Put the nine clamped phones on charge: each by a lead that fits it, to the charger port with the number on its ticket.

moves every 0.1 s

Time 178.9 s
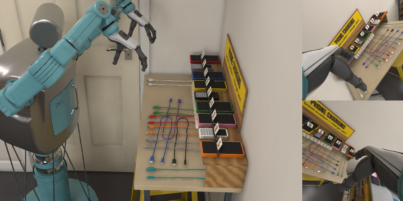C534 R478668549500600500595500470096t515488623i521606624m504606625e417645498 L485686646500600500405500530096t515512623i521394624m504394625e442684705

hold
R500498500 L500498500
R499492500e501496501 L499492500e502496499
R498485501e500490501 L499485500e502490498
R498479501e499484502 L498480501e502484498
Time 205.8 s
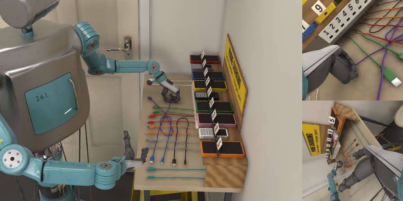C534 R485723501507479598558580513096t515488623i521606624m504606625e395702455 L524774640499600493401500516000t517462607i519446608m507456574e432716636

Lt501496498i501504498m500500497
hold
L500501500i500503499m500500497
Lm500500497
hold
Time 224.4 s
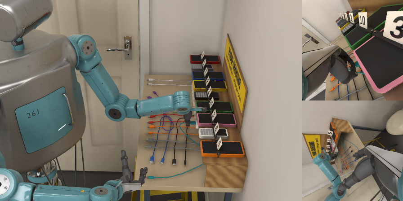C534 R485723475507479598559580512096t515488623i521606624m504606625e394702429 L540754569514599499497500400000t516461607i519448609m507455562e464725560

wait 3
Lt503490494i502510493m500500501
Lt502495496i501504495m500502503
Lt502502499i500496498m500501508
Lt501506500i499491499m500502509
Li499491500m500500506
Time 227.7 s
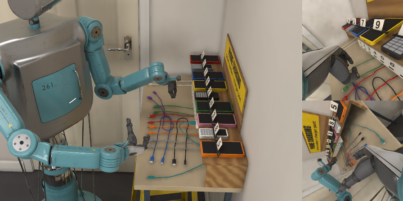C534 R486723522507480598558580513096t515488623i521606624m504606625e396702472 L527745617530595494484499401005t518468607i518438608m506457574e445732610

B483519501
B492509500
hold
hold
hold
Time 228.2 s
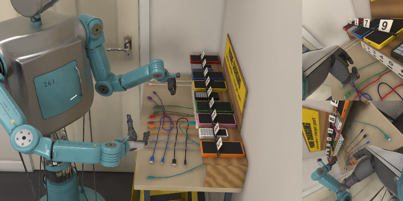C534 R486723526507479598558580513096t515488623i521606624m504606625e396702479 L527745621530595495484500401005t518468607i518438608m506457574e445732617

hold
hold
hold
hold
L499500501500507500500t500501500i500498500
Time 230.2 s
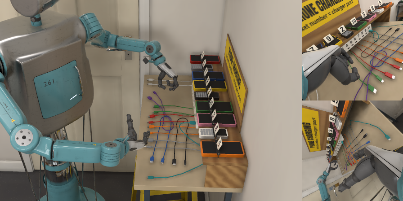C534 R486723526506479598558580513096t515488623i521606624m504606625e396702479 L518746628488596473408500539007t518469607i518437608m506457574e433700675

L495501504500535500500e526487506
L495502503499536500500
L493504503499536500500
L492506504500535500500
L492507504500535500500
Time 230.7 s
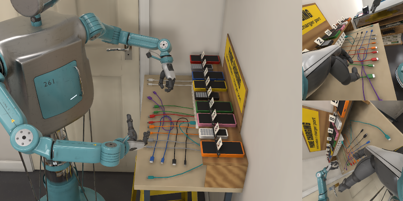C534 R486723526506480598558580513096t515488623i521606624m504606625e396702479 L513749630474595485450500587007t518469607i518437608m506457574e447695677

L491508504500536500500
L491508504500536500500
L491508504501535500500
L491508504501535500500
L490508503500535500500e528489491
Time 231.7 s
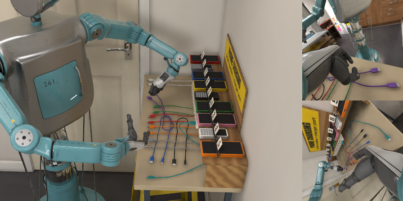C534 R486723526506479598558580513096t515488623i521606624m504606625e396702479 L503758635480596521571500570007t518469607i518437608m506457574e474687668

L489508504500534500500
L490507504500532500500
L491506504500529500500
L493505503500522500500
L496504502500515500500
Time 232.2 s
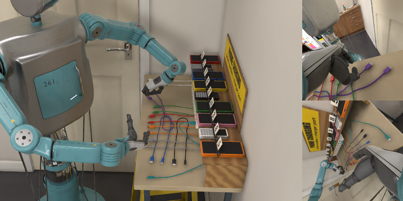C534 R486723526506479598558580513096t515488623i521606624m504606625e396702479 L499761638492596528596500527007t518469607i518437608m506457574e477687665

L498502501
L499500500500502500500
hold
hold
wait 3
L500504503499495500500
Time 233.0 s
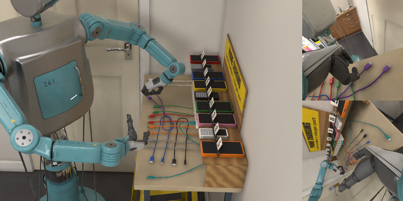C534 R486723526506479598558580513096t515488623i521606624m504606625e396702479 L499761638493596528597500523007t518469607i518437608m506457574e477687665

L500508507499490499500
L500512511498486499500
L500513512497484499500
L499516512497483499500
L499518511497485498500
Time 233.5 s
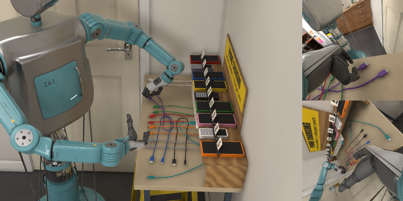C534 R486723526506479598558580513096t515488623i521606624m504606625e396702479 L498767643488597522589500546007t518469607i518437608m506457574e473688668

L500518507498491499500
L500516502499496499500
L500510499
L500504500
hold
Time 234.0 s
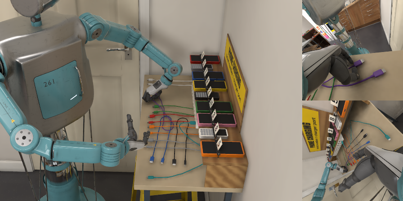C534 R486723526506480598558580513096t515488623i521606624m504606625e396702479 L498774644488597519584500554007t518469607i518437608m506457574e471692667

L500500500
hold
Lt499494500i500505500
hold
Li501506500
Lt500498499i501506499
Lt501502498i501503498
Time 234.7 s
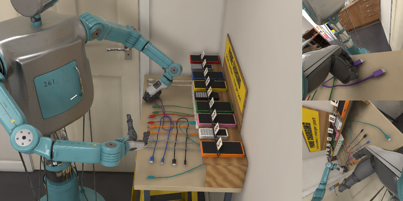C534 R486723526506479598558580513096t515488623i521606624m504606625e396702479 L498774644488597519584500554002t517465608i518440609m506457574e471692667

Lt501499497i501504497m500500497
Lt501497497
Lt500495498i500504498m500500497
Lm500500497
Lm500500497
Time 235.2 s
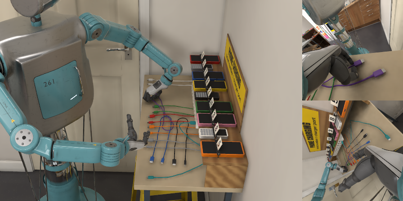C534 R486723526506479598558580513096t515488623i521606624m504606625e396702479 L498774644488597519584500554002t517466606i518441608m506457571e471692667

Lm500500497
Lt501497499i501503499
L500499500t500499500i500501500m500500501
Lt500501500i500499500m500500502
L501499499t500502500i500498500
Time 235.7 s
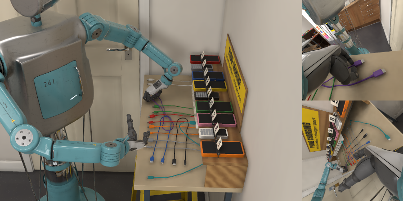C534 R486723526506479598558580513096t515488623i521606624m504606625e396702479 L498774644488597519584500554003t517466607i518441608m506457569e471692667

L501500498t500503500i500497500
L501501498i499496500m500500502
Lm500500502
Lm500500502
Lm500500502
Lm500500502
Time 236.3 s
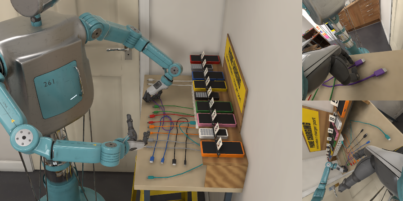C534 R486723526506479598558580513096t515488623i521606624m504606625e396702479 L498774644488597519584500554008t517469606i518436608m506457573e471693667

Lm500500502
hold
Lt500495500i501506500
hold
Li501506499
Li500506499
Li500506500
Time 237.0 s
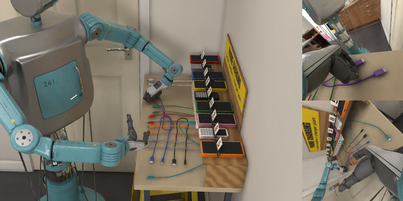C534 R486723526506479598558580513096t515488623i521606624m504606625e396702479 L498774644488597519584500554000t517464607i518443608m506457574e471692667

Lt500499500
Lt500498500i500504500
Lt500497500
Lt500500499
Lt501497498i501505497m500500499
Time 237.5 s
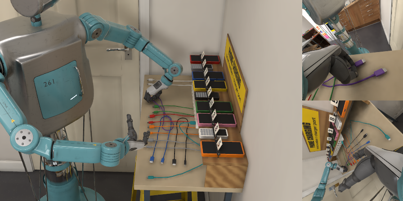C534 R486723526506479598558580513096t515488623i521606624m504606625e396702479 L499774644488597519584500554000t517463607i519447609m506457574e471692667

Lt501496497i501506496m500500497
hold
Li501505497m500500497
Lm500500497
Lm500500497
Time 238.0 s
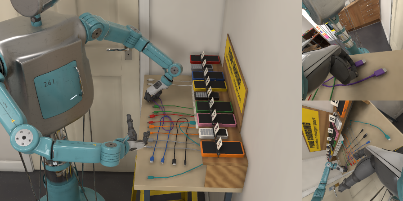C534 R486723526506479598558580513096t515488623i521606624m504606625e396702479 L499774644488597519584500554000t518463606i519448608m506457570e471692667

Lm500500497
hold
L500498500t500494497i501506496m500500497
L500488500t501489494i502511493m500499498
L501476500500498500500t502483490i504516489m500499498
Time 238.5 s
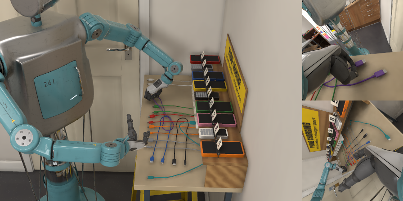C534 R486723526506479598558580513096t515488623i521606624m504606625e396702479 L499770644488597519584500554000t518463606i519449607m506456565e471691668

L504470498500489501500i504516489m500499498
L506471497500479501500t502482490m500499498
L508478496500471501500i504516488
L510486495500468501500
L510490495500467501500t503482489m500500499e486501508
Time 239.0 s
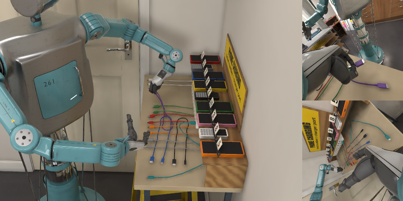C534 R486723526506479598558580513096t515488623i521606624m504606625e396702479 L502759641480597512552500585000t517462606i519450608m506455563e467685673

L510490495500467501500
L510489495499467501500
L509490495499467501500
L509490496500467501500
L509490496500467500500
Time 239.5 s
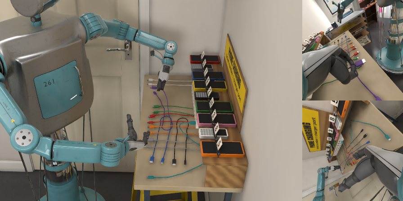C534 R486723526506479598558580513096t515488623i521606624m504606625e396702479 L507753638475597497493501600000t517462606i519450608m506455563e456688677

L509490495500467500500e473503508
L508490495500466501500
L508490495500466501500e471511502
L508490495499467501500e471512500
L509489494499467500500e472513498
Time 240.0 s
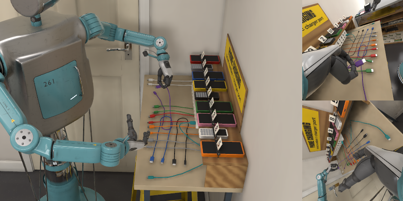C534 R486723526506479598558580513096t515488623i521606624m504606625e396702479 L512747635480596483437501578000t517462606i519450608m506455563e442691679

L508490495500467500500e474513496
L507491495500470501500e479511496
L506492495500474501500
L505494497500480500500
L504495498499486500500
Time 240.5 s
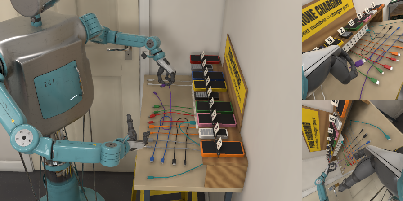C534 R486723526506479598558580513096t515488623i521606624m504606625e396702479 L516743633489596476409500541000t517462606i519450608m506455563e432696678

L502497499499492500500
hold
hold
hold
B503497500
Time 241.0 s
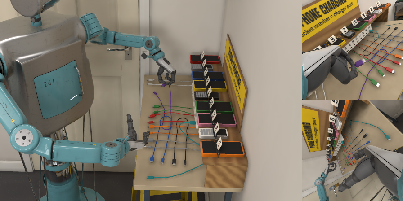C534 R486723526506480598558580513096t515488623i521606624m504606625e396702479 L516743633490596475407500536000t517462606i519450608m506455563e431696678

B509489500
B518478500
B527468499
B533460499
L500500498 B535457499
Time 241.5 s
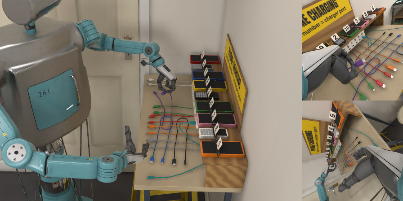C534 R486723505507479598558580513096t515488623i521606624m504606625e395702461 L516743611490596475407500537000t517462606i519450608m506455563e431696660

B535457499
B532461499
B527467499
B520477500
B510488500
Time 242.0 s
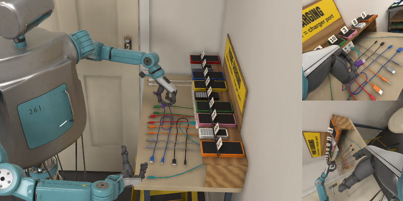C534 R485723481507479598558580513096t515488623i521606624m504606625e394702435 L515743587490596475407500537000t517462606i519450608m506455563e430696634

hold
hold
hold
hold
hold
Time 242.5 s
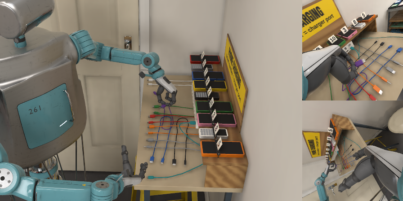C534 R485723482507479598558580513096t515488623i521606624m504606625e394702435 L515743588490596475407500537000t517462606i519450608m506455563e430696633

hold
hold
L500501499500493500500
L500502497500485500500
L500502495499477500500
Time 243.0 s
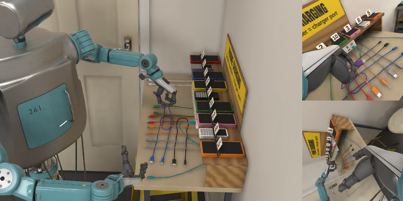C534 R484723481507479598558580513096t515488623i521606624m504606625e394702435 L515743587494596473403500523000t517462606i519450608m506455563e428698632

L500503494499471500500
L500504493499468500500
L501504493499466500500
L502504493500465500500
L504504492500465500500
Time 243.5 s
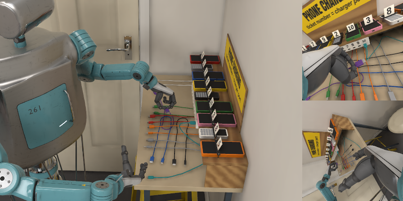C534 R484723481507480598558580513096t515488623i521606624m504606625e394702435 L516745583511596473407500464000t517462606i519450608m506455563e422714618

L509504492500466500500
L513505492500466500500
L515506492500465499500
L516506491500465499500
L517506491500465500500
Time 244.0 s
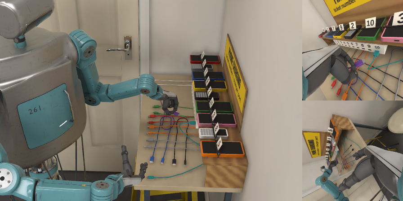C534 R484723481507480598558580513096t515488623i521606624m504606625e394702435 L524748579526595483447500415000t517462606i519450608m506455563e433729593

L517508492500466500500e534509455
L516511494500469500500e531503461
L514514496501473500500e526500466
L510513497501479500500e519499474
L507510498500485500500
